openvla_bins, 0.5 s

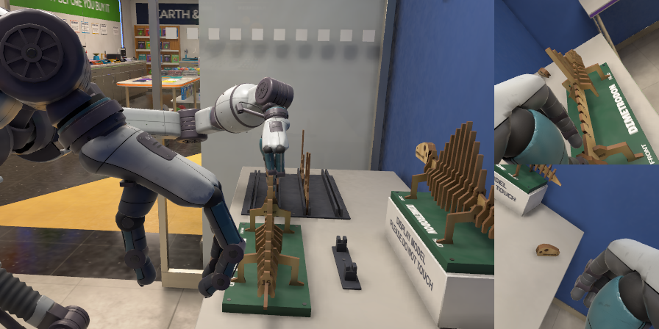R -77 118 455, -1 96 27, 100 3 -6, 50, tips 22 23 153, 30 93 155, 6 94 154. L 65 47 1077, 0 98 22, -8 -22 97, 5, tips 21 -40 153, 24 -76 155, 9 -54 86. Base. Camera 489, 1 -96 -28

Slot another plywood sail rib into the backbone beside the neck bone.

128 128 128 128 128 128 108 128 128 128 128 128 128 128 128 128 134 87 159 129 91 117 8 128 127 128 128 128 128 128 128 130 128 128 128
